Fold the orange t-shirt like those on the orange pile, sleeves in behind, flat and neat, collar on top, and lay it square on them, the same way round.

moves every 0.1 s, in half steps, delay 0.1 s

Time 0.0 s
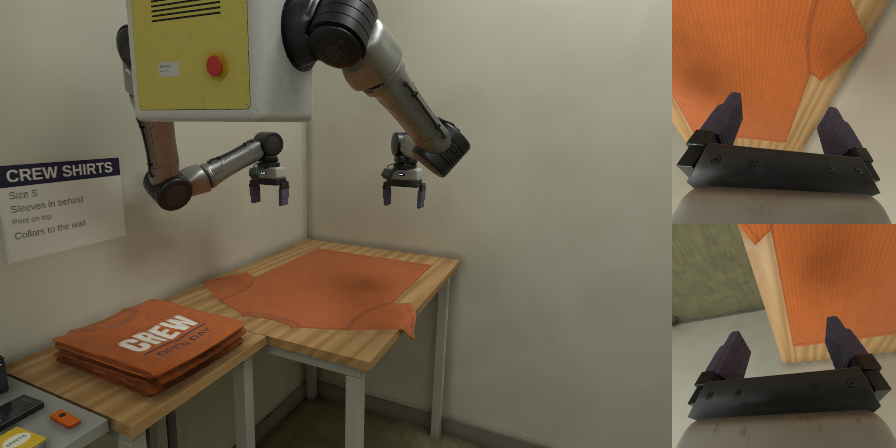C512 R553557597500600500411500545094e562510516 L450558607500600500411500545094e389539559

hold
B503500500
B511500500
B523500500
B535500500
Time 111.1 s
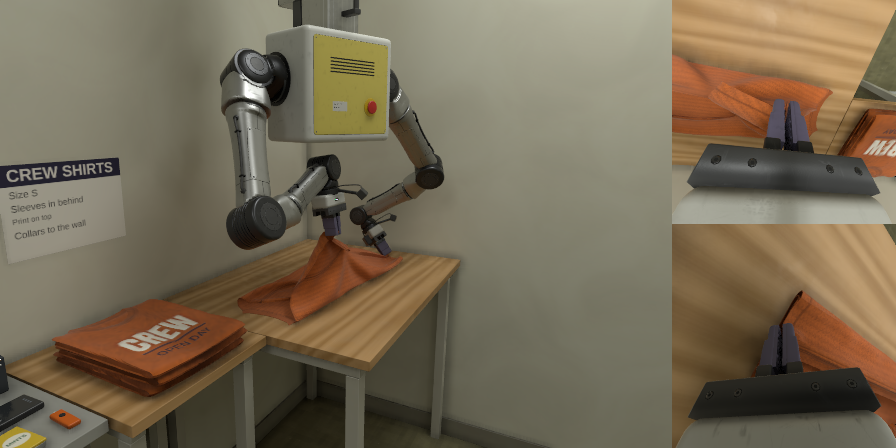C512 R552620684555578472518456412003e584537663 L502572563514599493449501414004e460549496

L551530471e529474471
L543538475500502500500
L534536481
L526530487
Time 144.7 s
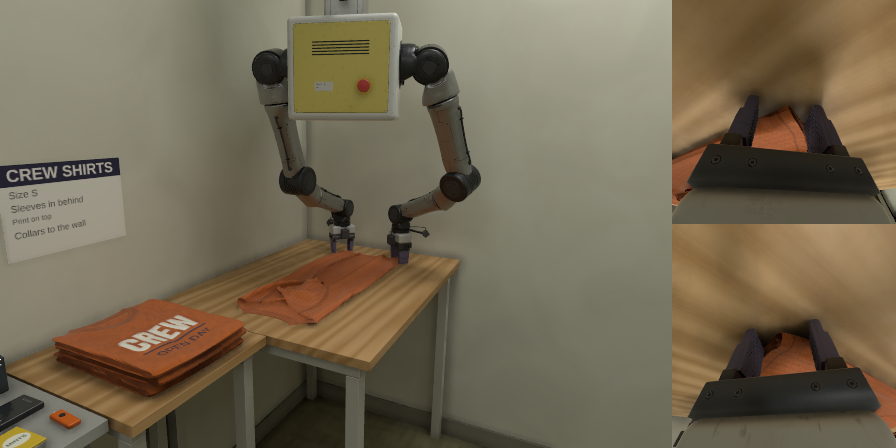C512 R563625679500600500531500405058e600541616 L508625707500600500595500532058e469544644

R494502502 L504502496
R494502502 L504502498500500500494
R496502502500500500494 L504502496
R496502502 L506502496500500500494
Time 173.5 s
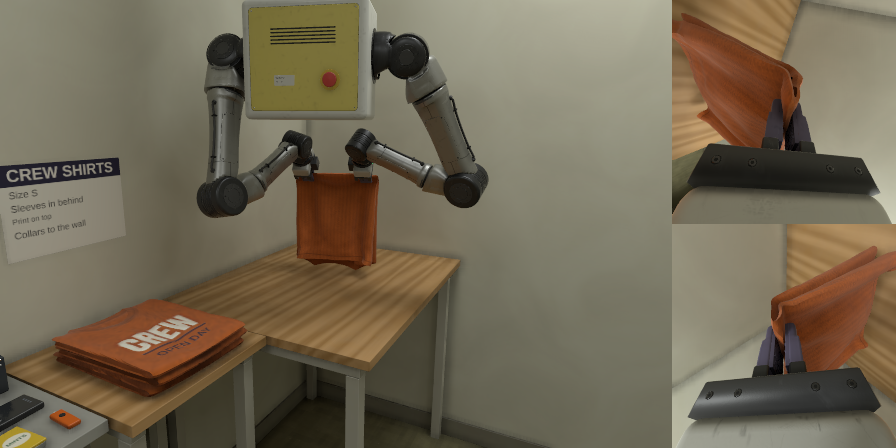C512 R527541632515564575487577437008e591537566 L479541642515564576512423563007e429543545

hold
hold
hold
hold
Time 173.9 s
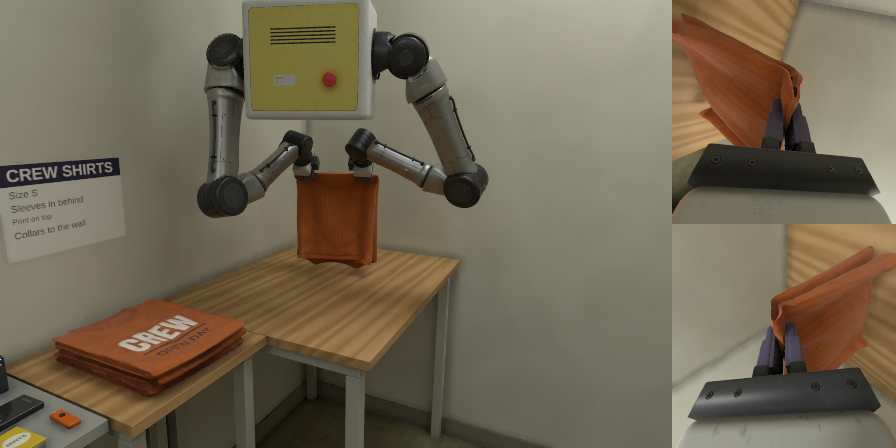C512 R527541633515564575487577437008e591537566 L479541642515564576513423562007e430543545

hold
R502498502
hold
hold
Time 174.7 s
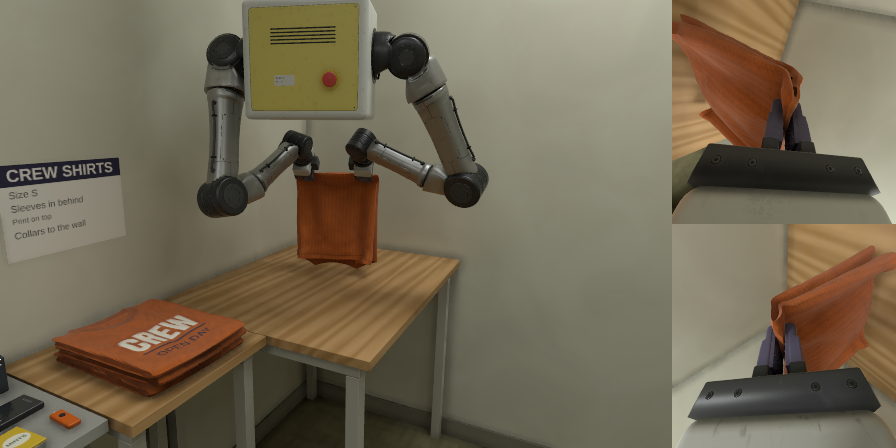C512 R527541633515564575487577437008e591537566 L479541642515564576513423562007e430543545

hold
hold
hold
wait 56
R500494500 L500494500e504494496
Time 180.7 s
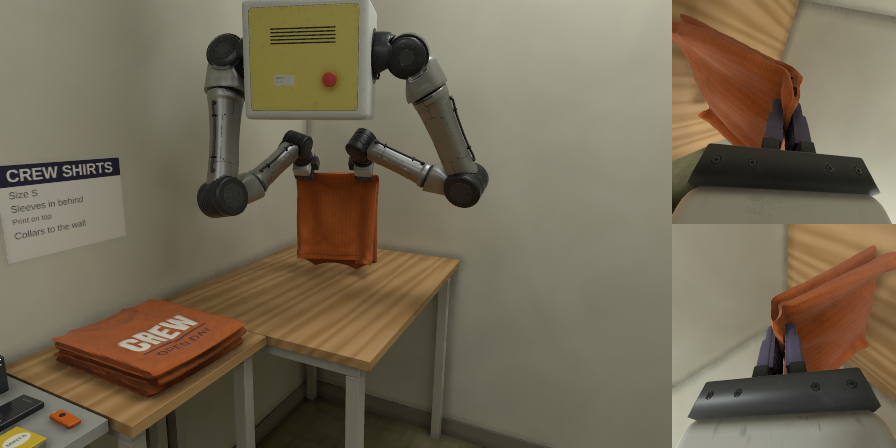C512 R527541633515564575487577437008e591537566 L479541642515564576513423562007e430543545

R500482500e500484502 L500482500e504482496
R500468500e500468504 L500466500e502468498
R498454500e498460504 L500454500e502460502
R500446500e496458504 L500446500e504458504
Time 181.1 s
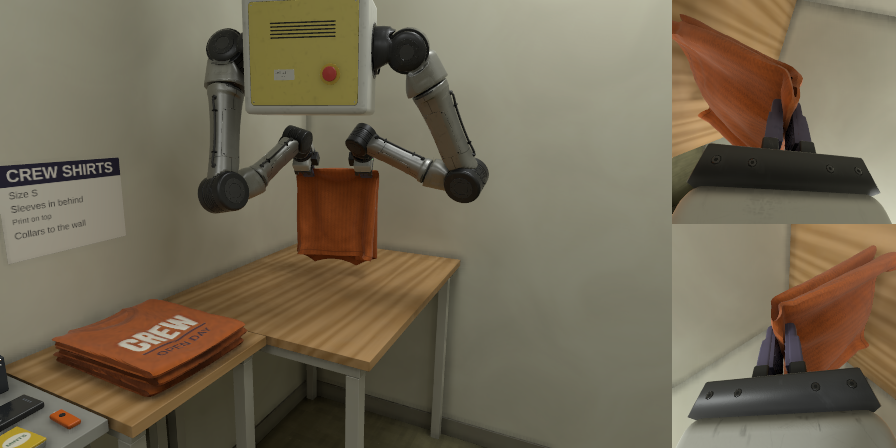C512 R527536633515564575487577437008e591533566 L479536642515564576513423562007e430540545

R500452500e498458502 L500452500e502458502
R500456500e500458502 L500456502e502458502
R500458500e500458500 L500460500e500458500
R500460500e500458498 L500460500e498458500
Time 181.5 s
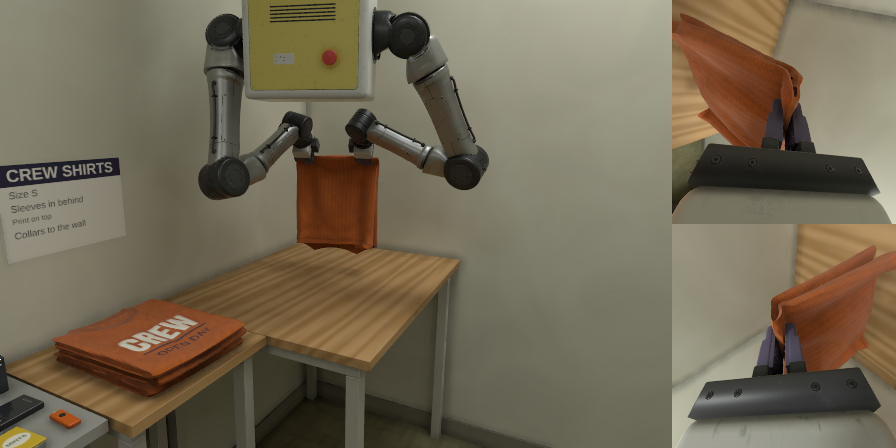C512 R527526633515564575487577437008e591525567 L479526642515564576513423562007e431531545

R500460500e500458498 L500460500e498456498
R500460500e500456498 L498458500e500456500
R500458500e500458500 L500458500e500456500
R500466500e502458498 L500466500e496458498
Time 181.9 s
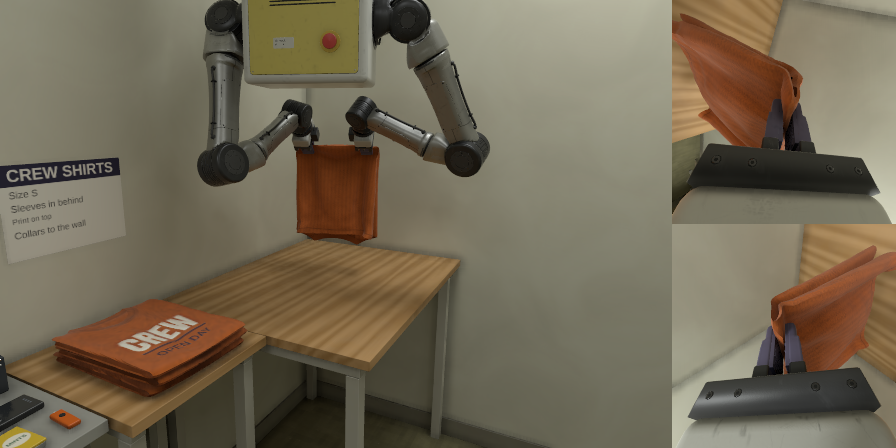C512 R527517633515564575487577437008e591516567 L479518642515564576513423562007e431523545

R500478500e502464496 L500478500e494464496
hold
hold
hold
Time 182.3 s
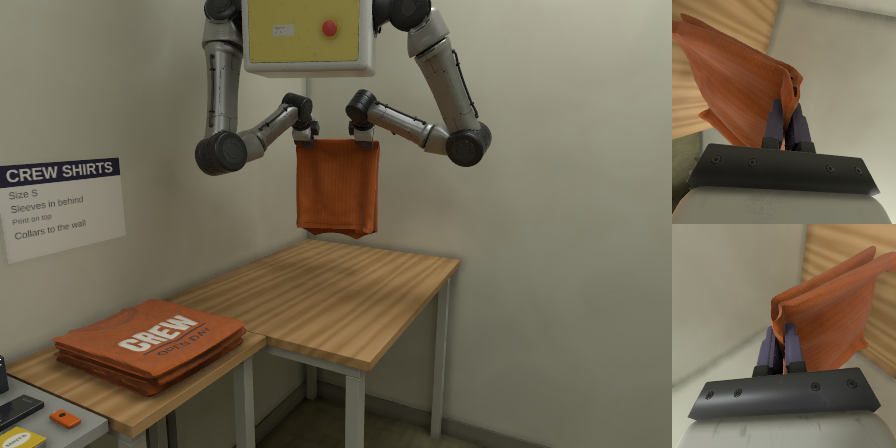C512 R527514633515564575487577437008e591509566 L479514642515564576513423563007e430516544

hold
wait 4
B500500501
B500500506
B500500513
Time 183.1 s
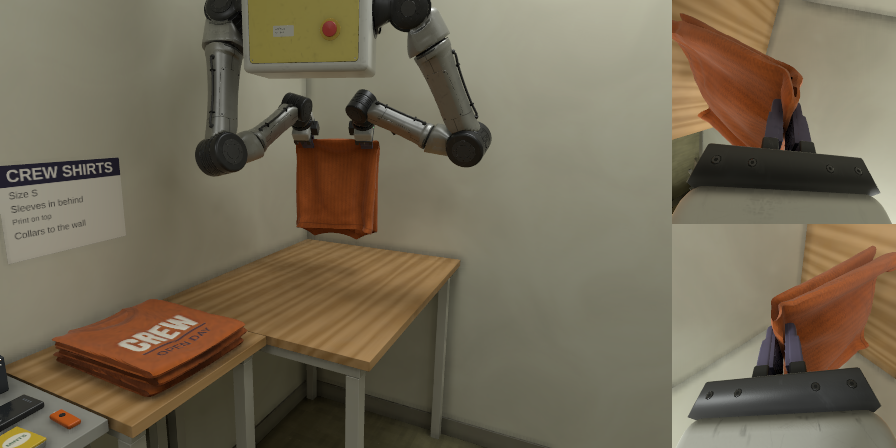C512 R527514633515564575487577437008e591509566 L479514642515564576513423562007e430516544

B500500522
B500500530
B500500538
B500500545
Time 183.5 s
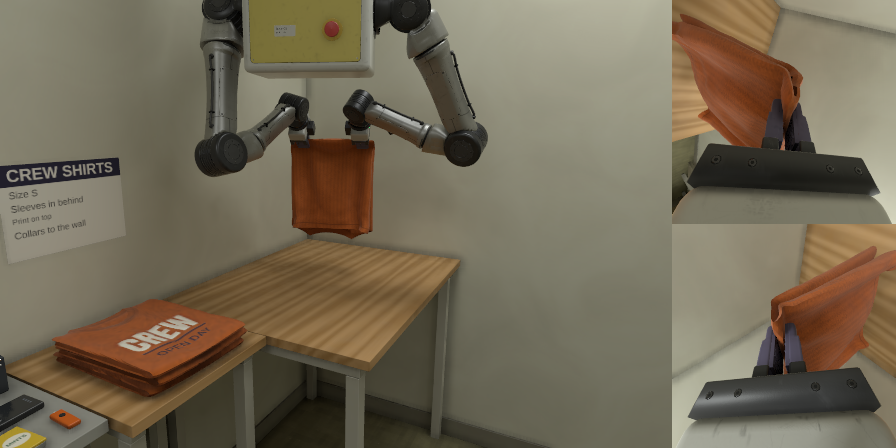C512 R523514635511564576491577436008e590509572 L474514641510564576509423563007e431516541

B500500553
B500500559
B500500565
B500500569
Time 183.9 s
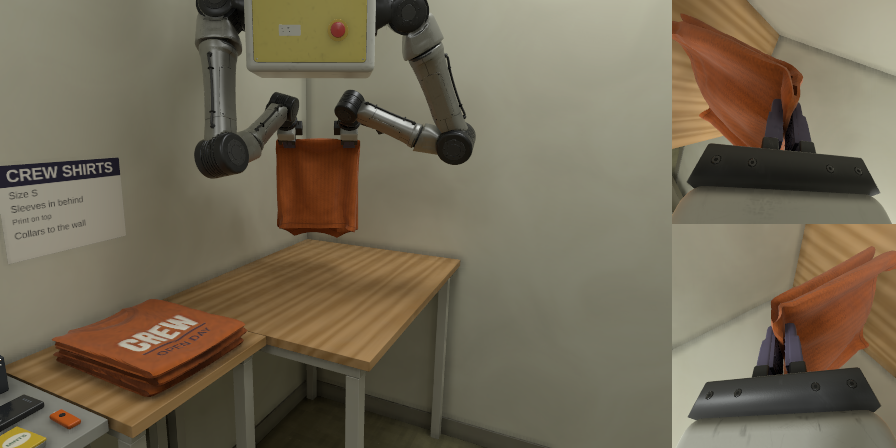C512 R510514639499564577501577436008e587509588 L462514638499564577500423564007e433516533

B500500574
B500500578
B500500582
B500500585
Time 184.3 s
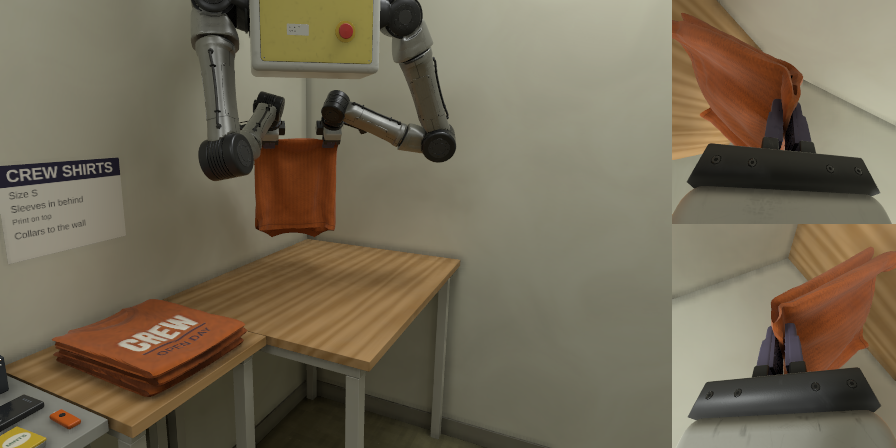C512 R492514642483564575514577438008e578509608 L445514631483564575486423562007e439516522

B500500586
B500500586
B500500587
B500500586
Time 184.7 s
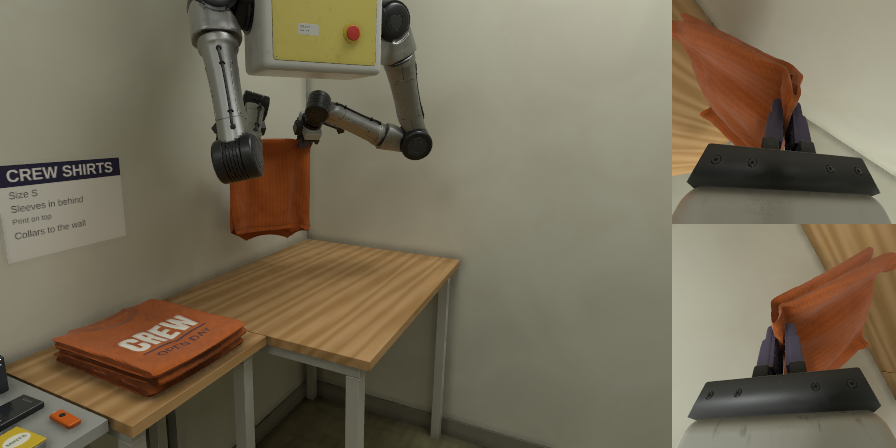C512 R470514641465564568529577443008e562509629 L427514618465564569471423557007e449516511

B500500585
B500500582
B500500579
B500500574
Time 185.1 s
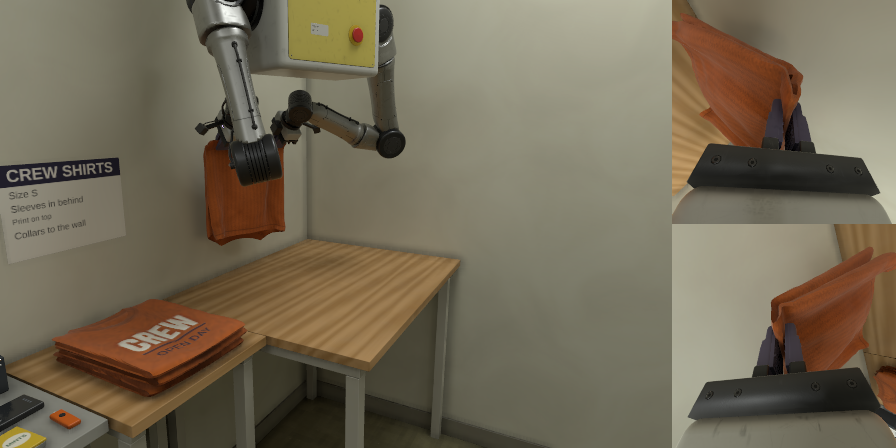C512 R450514634449564558542577452007e542509645 L413514602449564558458423548007e461516503

B500500571
B500500565
B500500559
B500500552
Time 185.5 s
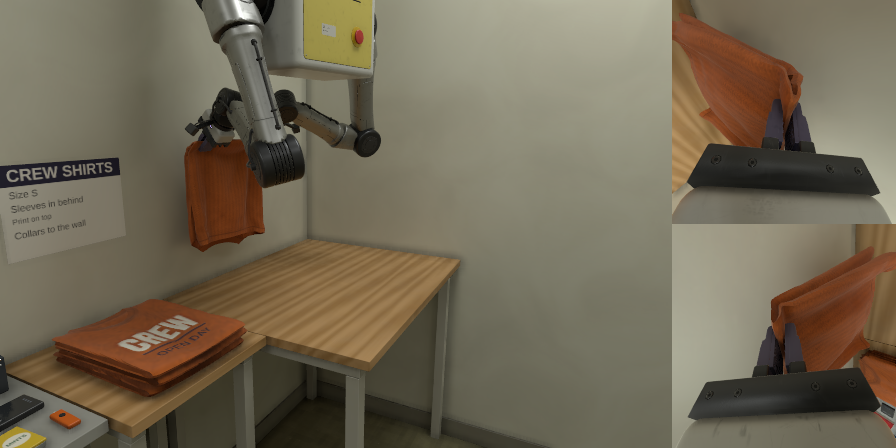C512 R434514625438564546551577462007e522509654 L405514585438563546449423538007e472516499

B500500546
B500500538
B500500531
B500500523
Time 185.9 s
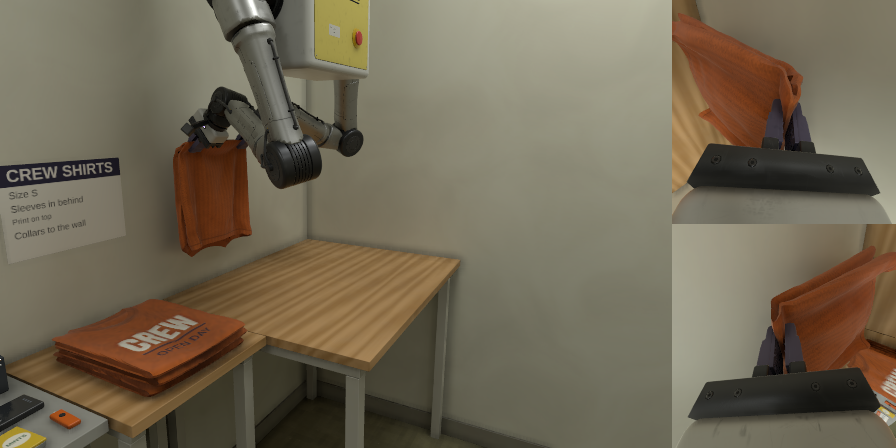C512 R425514616432564536556577470007e506509658 L402514573432563536444423530007e481516497

B500500515
hold
B500504501
B500513500
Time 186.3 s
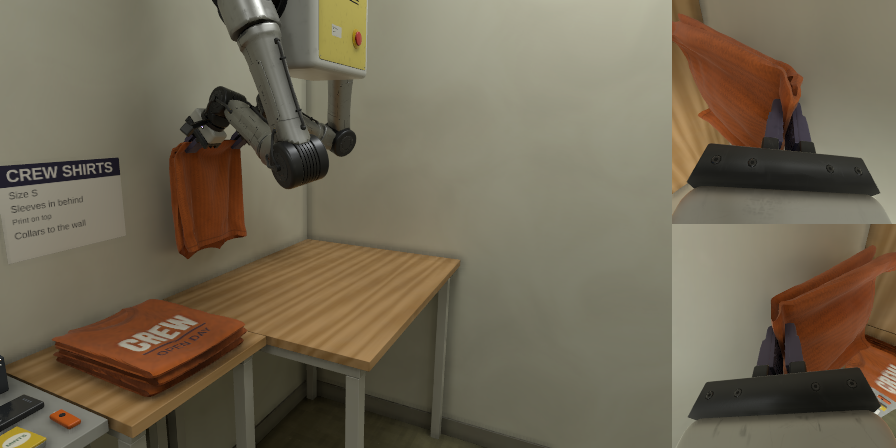C512 R422514614431564534557577472007e503509659 L401514570430563534443423528007e483516497

B501524500
B501535500
B500544500
R500500498 B500552500
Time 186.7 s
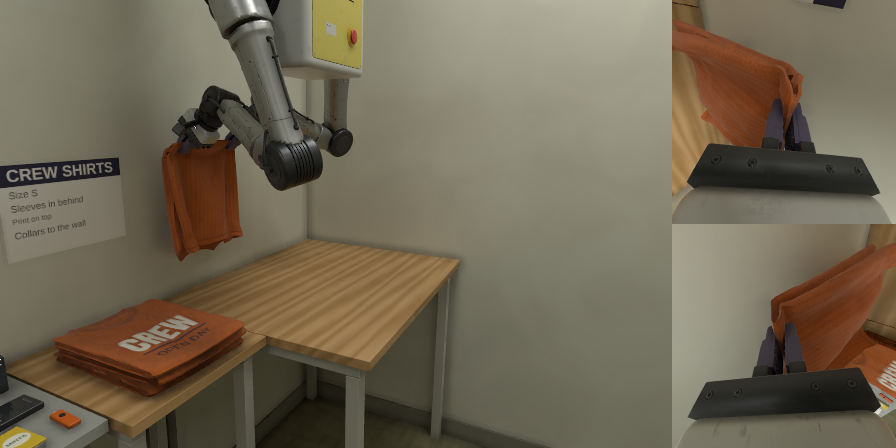C512 R418514606431564534557577472007e499509651 L397514563430563534443423528007e479516490

B501559500
B502564500
B502568500
B501570500
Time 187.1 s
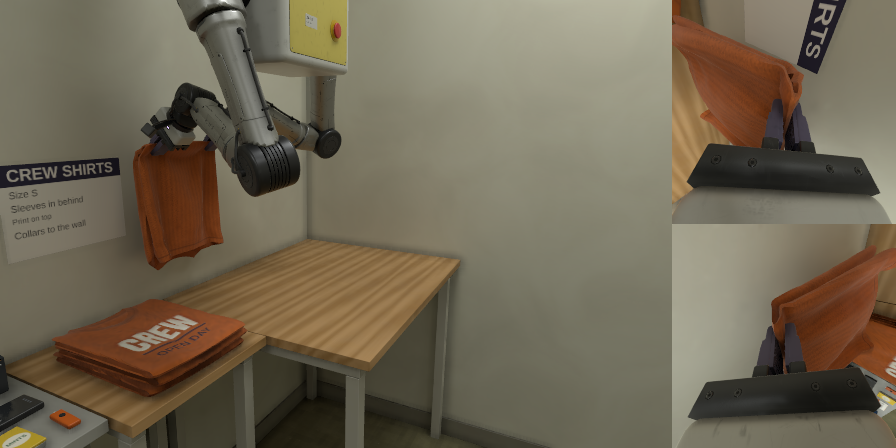C512 R408514585431564534557577472007e488509630 L387514541430563534443423528007e468516468

B500571500
B501569500
B502567500
B501562500
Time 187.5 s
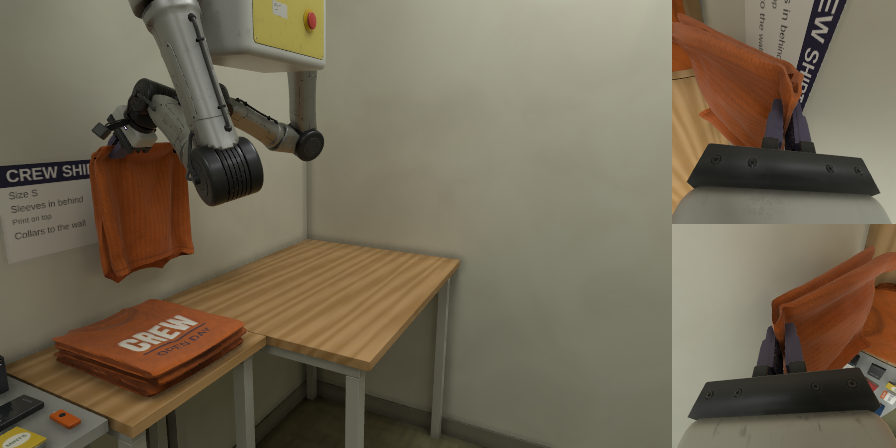C512 R393514555431564534557577472007e472509597 L371514511430563534443423528007e452516436

B500556500
B501548500
B501540500
B501531500
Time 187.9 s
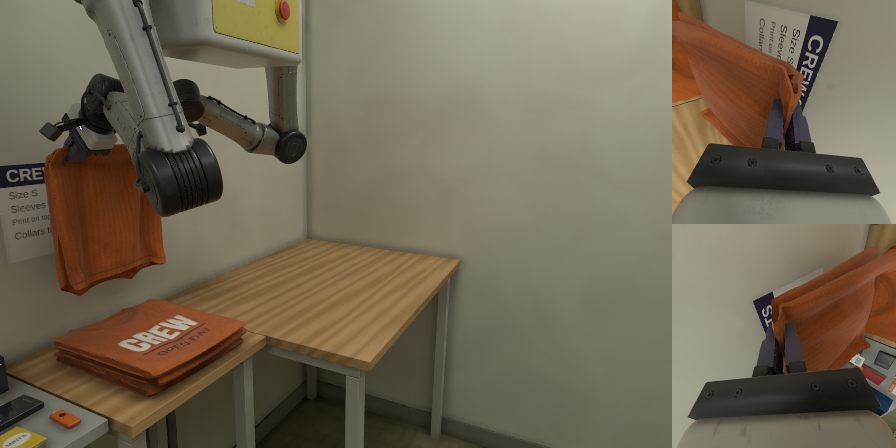C512 R383514537431564534557577472007e464509582 L362514493430563534443423528007e444516421

B500521500
B500510500
hold
hold
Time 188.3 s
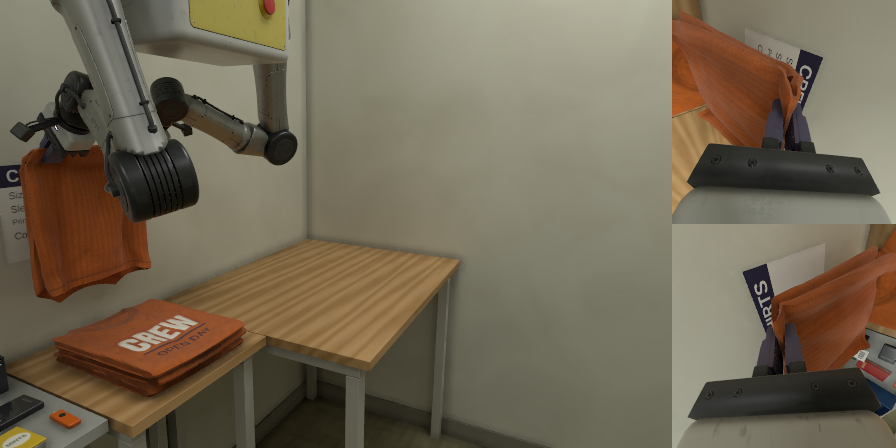C512 R379514528431564534557577472007e460509574 L358514484431564534443423528007e439516412

hold
hold
hold
hold
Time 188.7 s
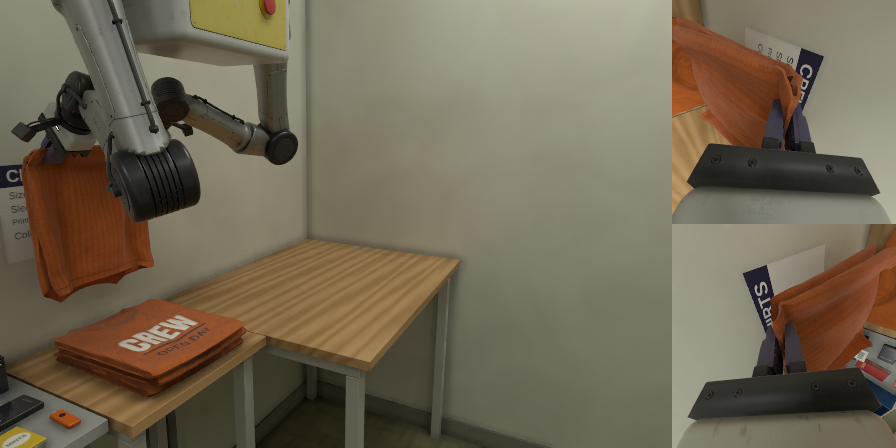C512 R379514529431564534557577472007e460509574 L358514485430563534443423528007e440516412

hold
hold
hold
hold
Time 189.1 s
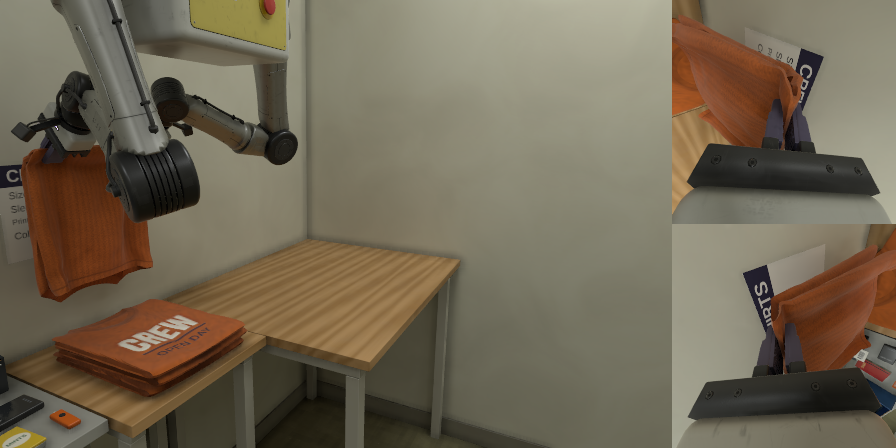C512 R379514529431564534557577472007e460509574 L358514485430563534443423528007e440516412

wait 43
Le486504490
Le461508475
Le443512465
Le437510465
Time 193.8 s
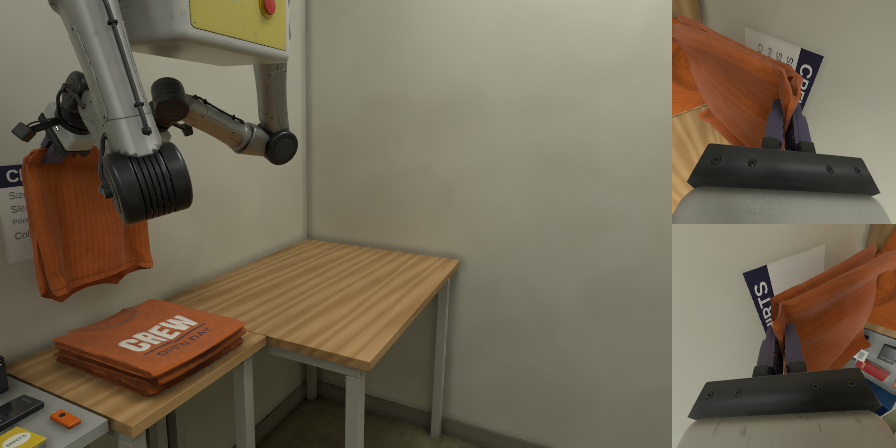C512 R379514529431564534557577472007e460509574 L358514485430563534443423528007e436517410

Le455506475
hold
hold
hold
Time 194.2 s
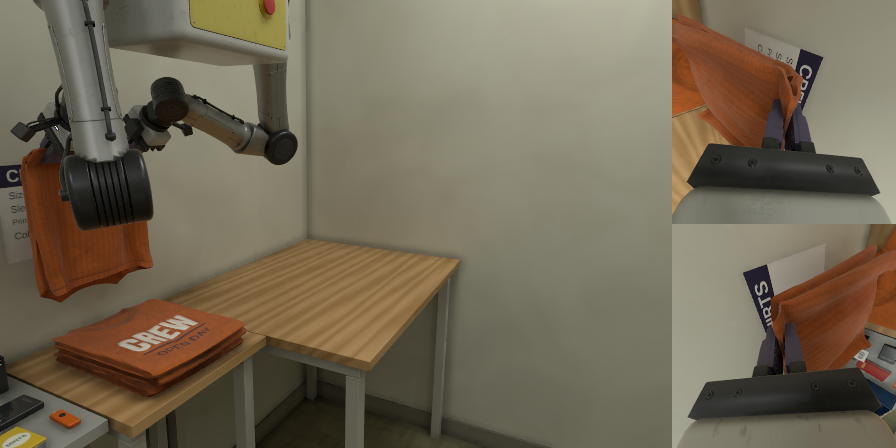C512 R379514529431564534557577472007e460509574 L358514485430563534443423528007e427518404

hold
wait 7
R496500504 L496500504
R490500508 L490500508
R486500512 L484498514
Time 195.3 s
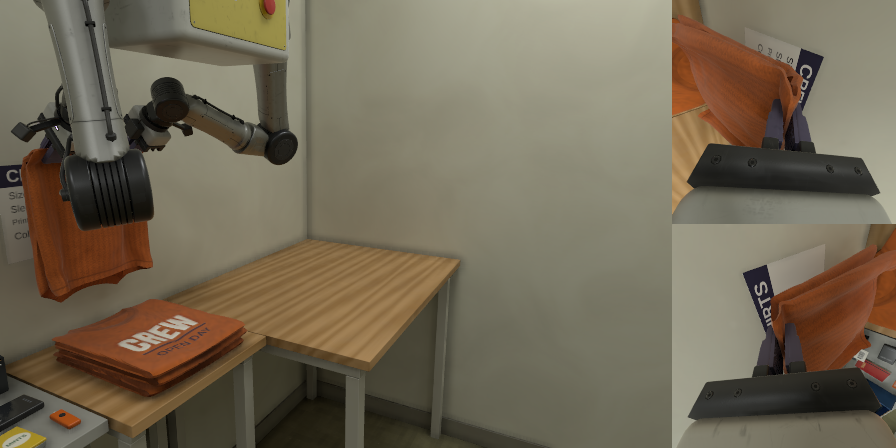C512 R379514529431564534557577472007e460509574 L358514485431563534443423528007e427518405

R484500514 L480498516
R482500516 L480500516500500498500
R480498516 L480500516
R480498516500502500500 L480500516
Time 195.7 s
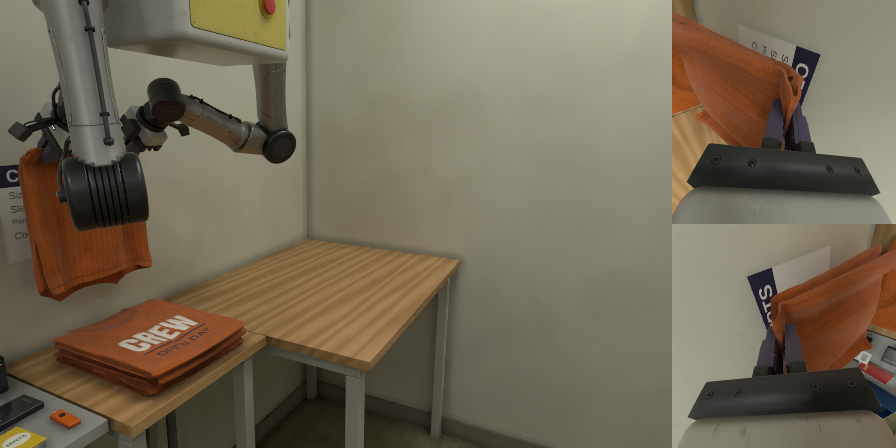C512 R376514532431564534557577472007e458508576 L354514488431564534443423528007e423519409

R482500516 L478498516
R482500514 L480498516500502500500
R482500514 L480498516
R484500512 L484500514
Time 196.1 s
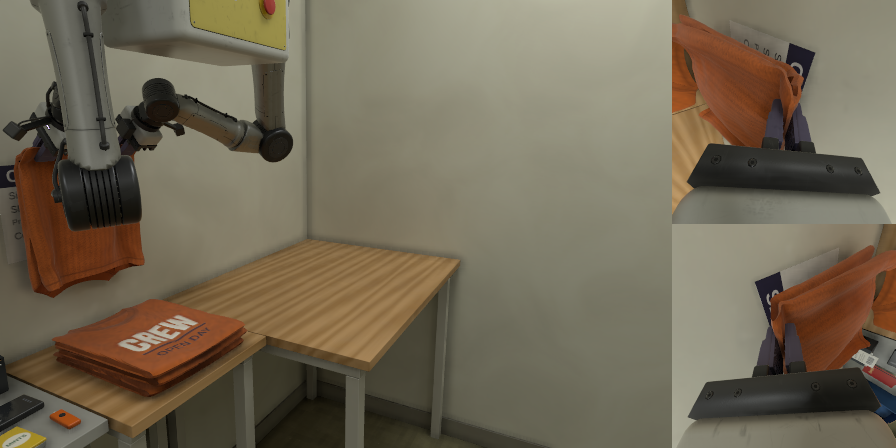C512 R372514535431564534557577471007e456507577 L350513492431564534443423529007e419521413

R488500510 L488500510
L494500506
hold
hold
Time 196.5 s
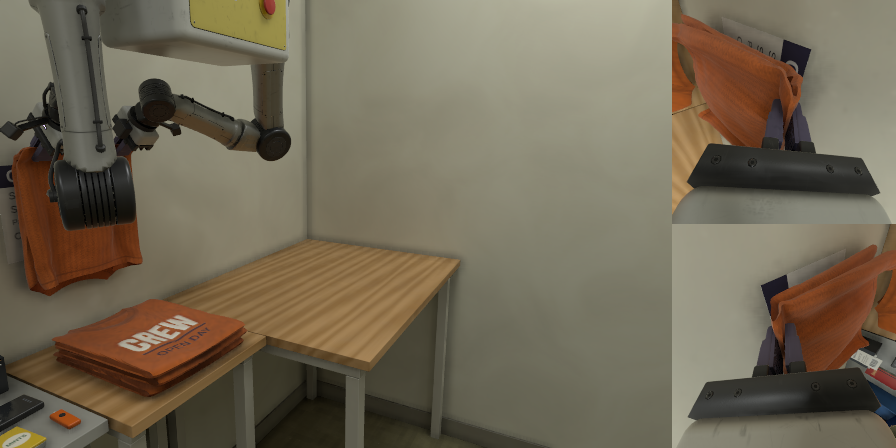C512 R369514537431564534557577471007e455506578 L347514494431564534443423529007e416521415

hold
hold
hold
L502500500
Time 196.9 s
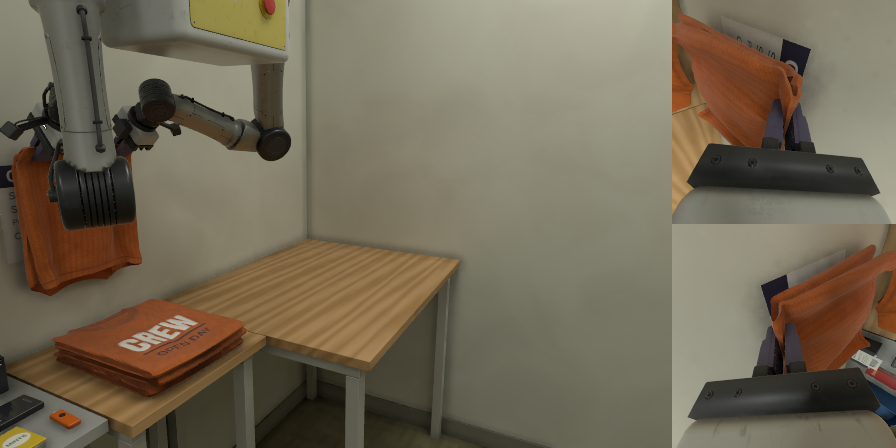C512 R369514537431564534557577471007e455506578 L347514494431564534443423529007e416521416

hold
hold
hold
hold
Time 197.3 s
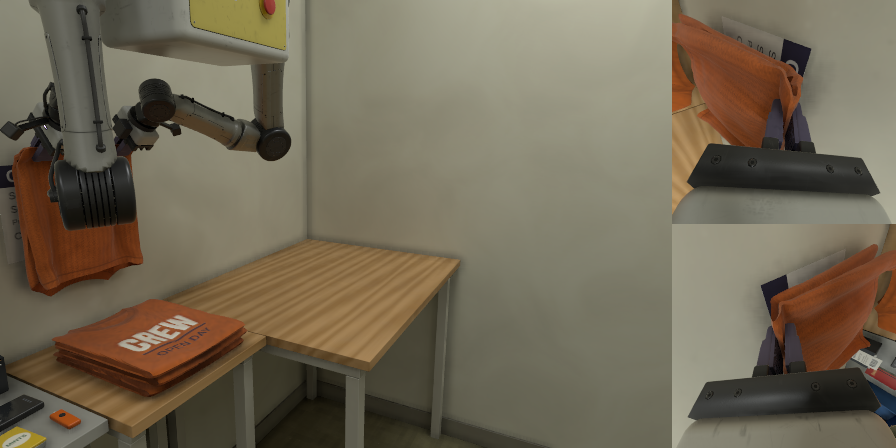C512 R369514537431564534557577471007e455506578 L347514494431564534443423529007e417521415

R500498502
R500500502
R500506500e496506502 L500506500e500508500
R500522500e496522500 L500522500e500522500
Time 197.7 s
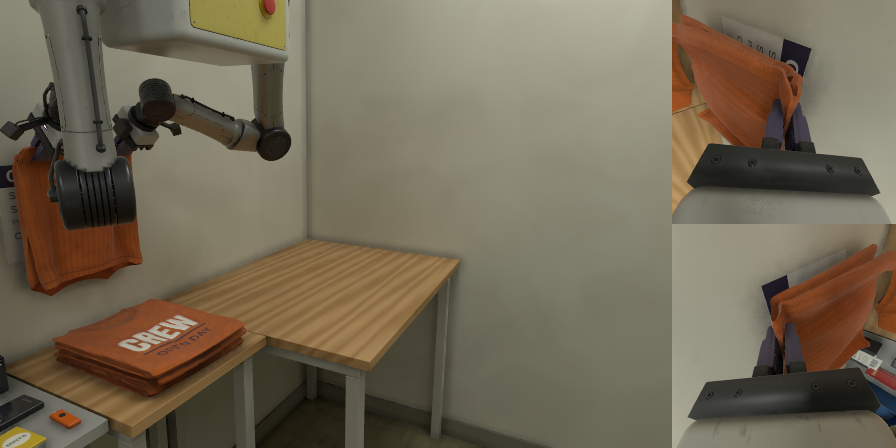C512 R369514537431564534557577471007e455506578 L347514494431564534443423529007e417521415

R500538500e498538500 L500538500e500538500
R500550500e502546498 L500550500e502544498
R500554500e502546498 L500554500e502544496
R500550500e502544500 L500550498e502544496
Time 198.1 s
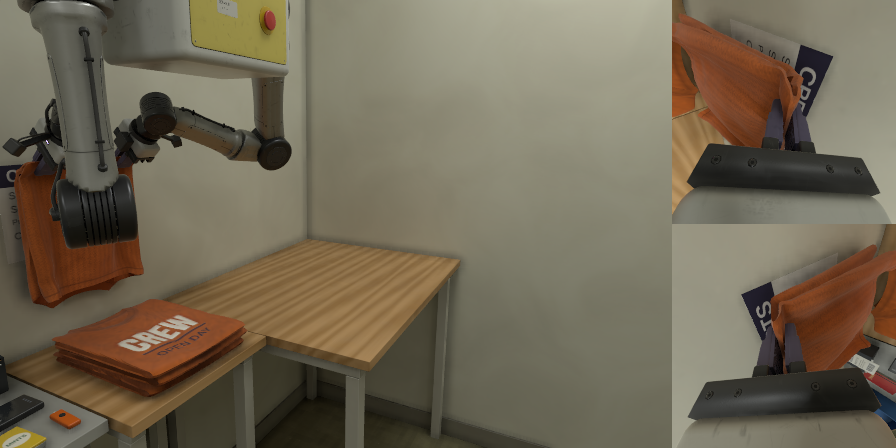C512 R369522537431564534557577471007e455513578 L347522494431564534443423529007e417528415

R500546500e500544500 L500544500e502544500
R500538500e496544500 L500538500e500544502
R500526500e492540500 L500526500e498542508
L500512500
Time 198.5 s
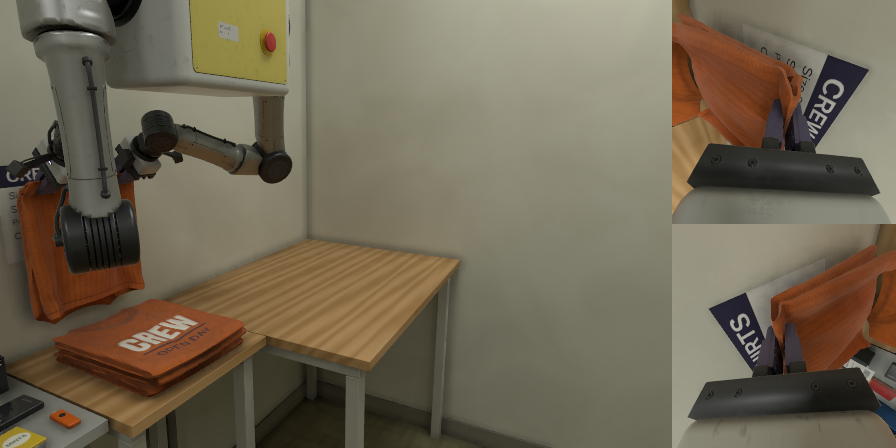C512 R369532537431564534557577471007e456522578 L347532494431564534443423529007e417537415

hold
hold
hold
R500502500
hold
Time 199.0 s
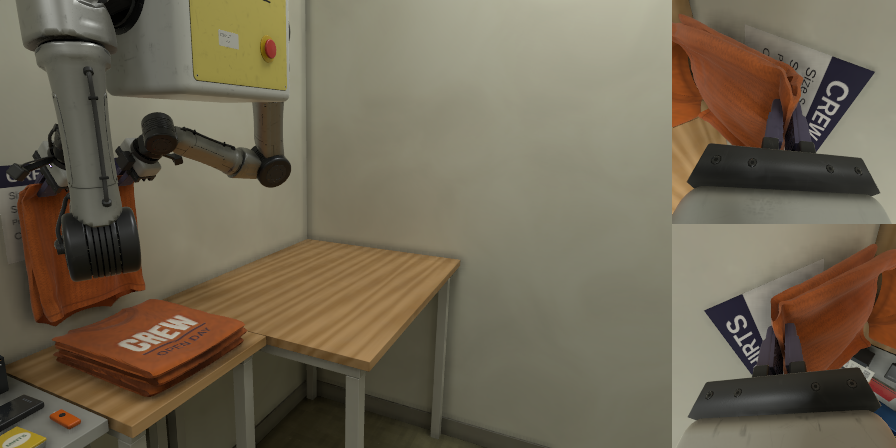C512 R369532537431564534557577471007e455525578 L347532494431564534443423529007e417540416

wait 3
R502512500 L500512498502500498500
R502524500500500498500 L500522498
R504530498 L502528496
R504526498 L502526496
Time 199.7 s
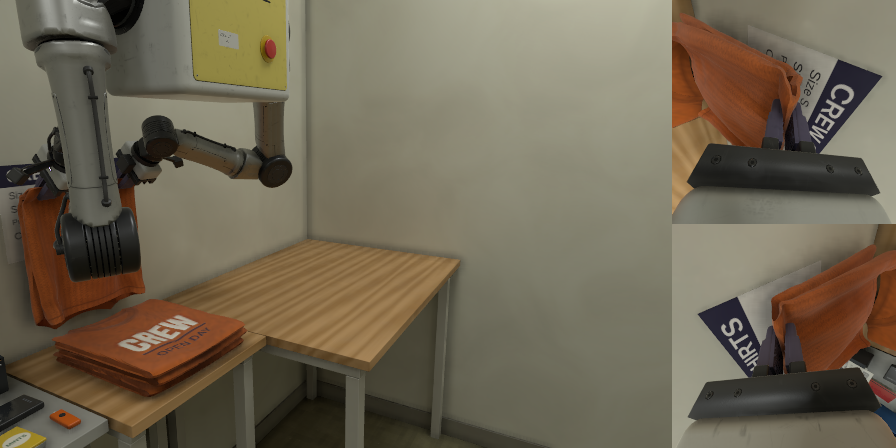C512 R369535537432564534557576471007e456525578 L347535494432564535442424529007e417540414

R508524496 L506524496
R512522494 L512522496
R516520492 L518518492
R518516490 L520516490
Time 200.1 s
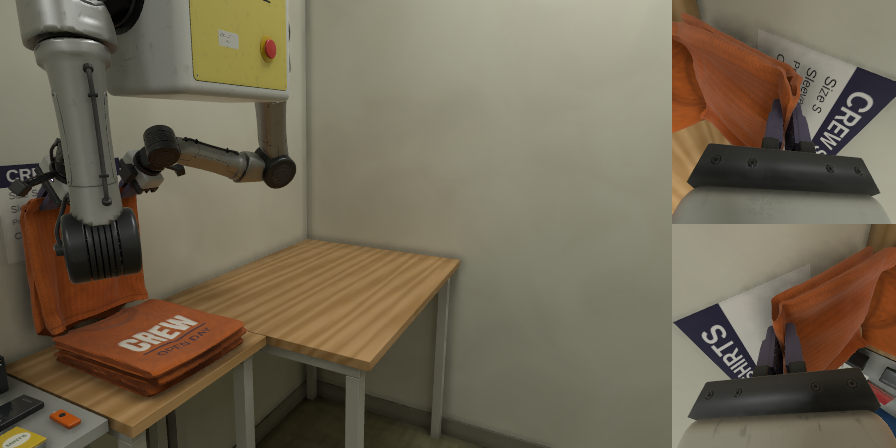C512 R371540536432565534558576471007e459526577 L349540493432564535442423529007e419539411

R520512490 L520512490
R522510490 L520512490
R522512490 L522512490
R522510488 L522510488
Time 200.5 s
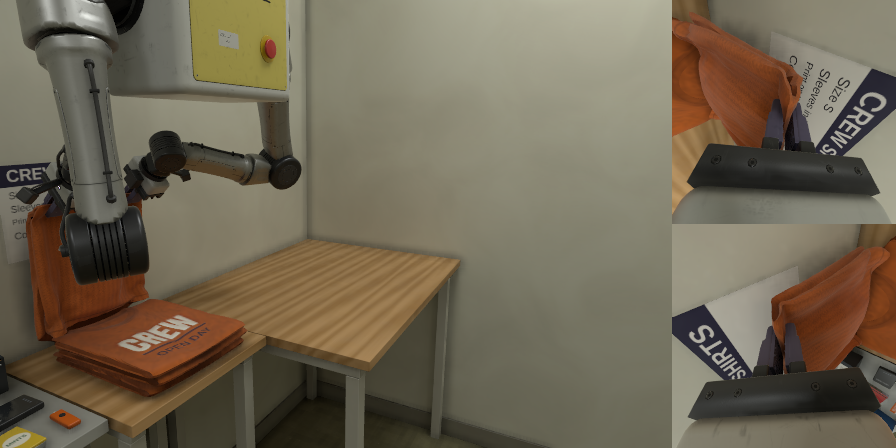C512 R375543534432565534558576471007e462526576 L353543491432564535442423529007e423538407

R522510488502500500500 L522508488
R522508490 L522510488
R524510489502500502500 L522510490500500502500
R524510487 L524508489
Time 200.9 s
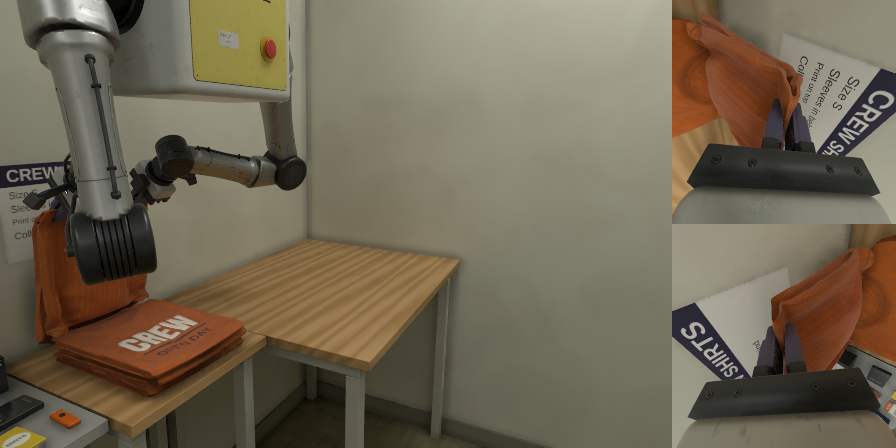C512 R379545532432564535558577471007e466527575 L357545488432564535442423529007e428537403

R524510487 L524508487
R522508488 L522510488
R522510490500500502500 L522512490502500502500
R520512490502500502500 L522512490
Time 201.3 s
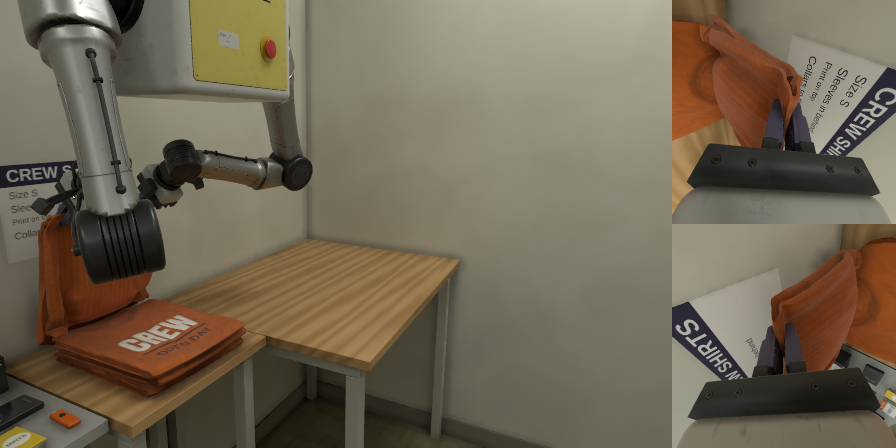C512 R384547529431564535557577472007e470527574 L362547486431564535443423529007e432535400

R520514490502500502500e512498498 L522512490502500502500
R520514490502500502500 L520514490502498502500
R520514490502500502500 L520516490502498504500
R520514490502500504500 L520516490
